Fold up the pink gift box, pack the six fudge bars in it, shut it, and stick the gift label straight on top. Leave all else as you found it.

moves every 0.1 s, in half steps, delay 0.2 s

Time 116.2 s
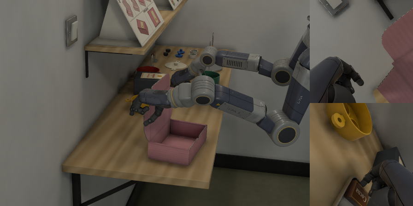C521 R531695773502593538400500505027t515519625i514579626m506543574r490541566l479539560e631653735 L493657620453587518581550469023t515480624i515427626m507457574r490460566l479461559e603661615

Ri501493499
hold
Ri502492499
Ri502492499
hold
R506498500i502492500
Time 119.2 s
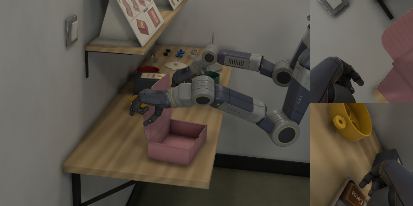C521 R533693772501593538400500502024t515519625i515575625m506543574r490541566l479539560e633654735 L493657620453587518581550469023t515480624i515427626m507457574r490460566l479461559e603661615

R508502499
R504504500
R503508501
R503512501
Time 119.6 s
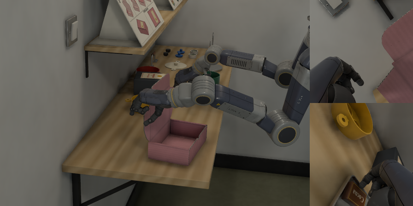C521 R535693772500593538400500502024t515519625i515574625m506543574r490541566l479539560e635655734 L493657620453587518581550469023t515480624i515427626m507457574r490460566l479461559e603661615

R502510499
R502508499
hold
R502500499
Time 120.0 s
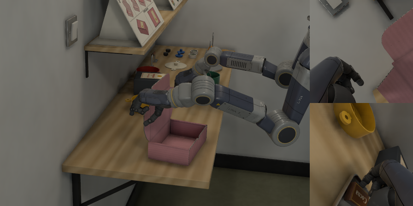C521 R535695772501593538400500502024t515519625i515574625m506543574r490541566l479539560e635655734 L493657620453587518581550469023t515480624i515427626m507457574r490460566l479461559e603661615

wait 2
Rt501506500i500496500
R500498500
Ri500496500
R500494500t500502500i500499500
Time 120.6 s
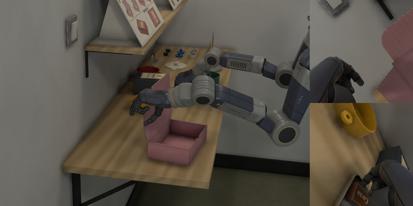C521 R535696772501593538400500502021t515522625i515573625m506543574r490541566l479539560e635655734 L493657620453587518581550469023t515480624i515427626m507457574r490460566l479461559e603661615

R502472499t501508498i501492498m500500499r500500499l500500499
R503444497500498500500t501516496i502484496m500500497r500500497l500500497
R502424480500492500500t501521494i502480495l501500497
R503420455500484500500m500500497r500500497e498494510
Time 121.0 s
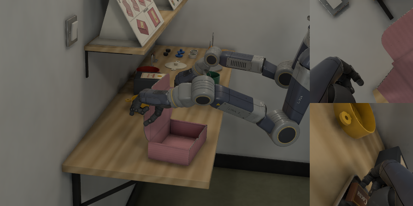C521 R535693772501593538400500502019t515524625i515572625m506543574r490541566l479539559e635655734 L493657620453587518581550469023t515480624i515427626m507457574r490460566l479461559e603661615

R506444422500470500500i502480495m500500497r500500497l501501498
R508474395500460500500m500500497l501500498
R506490380500456500500m500500497r500500497l500500498
R506492380500456500500m500500497l500500498
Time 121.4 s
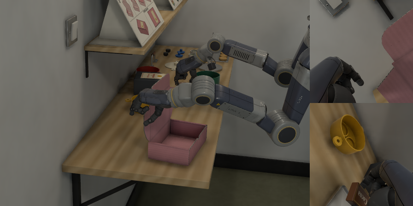C521 R535679762496593538401500489017t515525624i515571625m507543570r490540562l479540556e635655735 L493657620453587518581550469023t515480624i515427626m507457574r490460566l479461559e603661615

R508492380499456498500m500500497r500501497l500500498
R507490382499456498500
R507492382498456501500m500500497r500501498l500501498
R507492382498456501500
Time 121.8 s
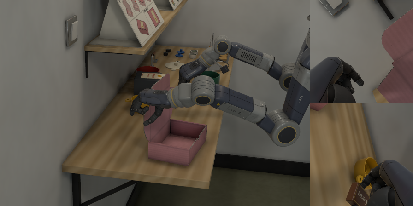C521 R536677736484592534410500457017t515525624i514570625m507543566r490541559l479540553e638658731 L493657620453587518581550469023t515480624i515427626m507457574r490460566l479461559e603661615

R507490382500456500500m500501498r500501498
R507490382500456500500
R508492384497456499500m500501499r499501499l500501499
R506492385497456499500
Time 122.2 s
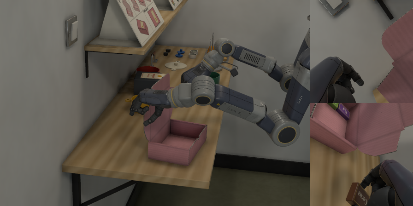C521 R537675710473592527429500429017t515525624i514570625m507544563r490542557l479541552e636657728 L493657620453587518581550469023t515480624i515427626m507457574r490460566l479461559e603661615

R495492385500460500500
R483496388500466500500
R461504397498478501500
R437512407498490501500
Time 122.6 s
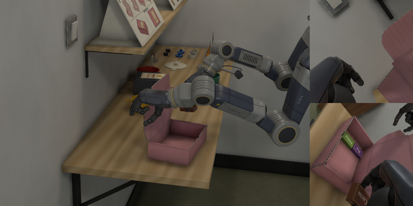C521 R537674684467593517456501410017t515525624i514570625m507545562r490542556l478542551e628654726 L493657620453587518581550469023t515480624i515427626m507457574r490460566l479461559e603661615

R428524415
R432536424
R455560454 L503498501
R482578482
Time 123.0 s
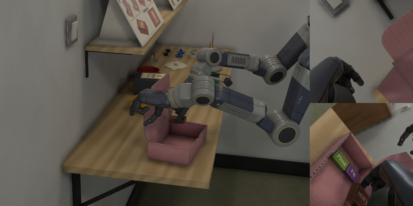C521 R525677662466593514466501406017t515525624i514570625m507545562r490542556l478542551e614645718 L493657620453587518581550470023t515480624i515427626m507457574r490460566l479461559e603661615

R497574499
R502554504
R502530504
hold
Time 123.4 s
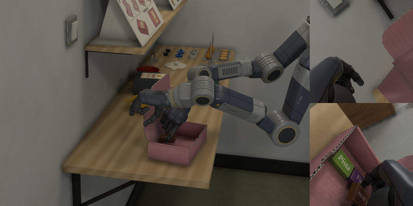C521 R518693655466593513465501406017t515525624i514570625m507545562r490542556l478542551e610642710 L493657620453587518581550470023t515480624i515427626m507457574r490460566l479461559e603661615

hold
R503498503
Rt500519494i504480494r500501500
R503496501
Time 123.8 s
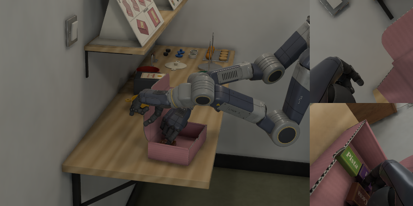C521 R518695655465593513465500406017t515525624i514570625m507545562r490542556l478542551e611642710 L493657619453587518581550470023t515480624i515427626m507457574r490460566l479461559e603661615

Re496506506 L503496501e493508503
Re494514507 Le488516503
Re494522507 Le486522502
Re495524504 Le483524501
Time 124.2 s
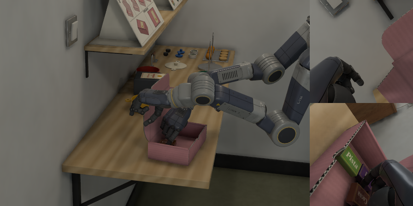C521 R518695655465593513465500406017t514525624i516570625m507545562r490543556l478542551e611643710 L493657619453587518581550470023t515480624i515427626m507457574r490460566l479461559e603662616

Re495528504 Le479526502
Rt503520495e493530505 Le477528501
Re492532506 Le477530501
Re491532504 Le474528500
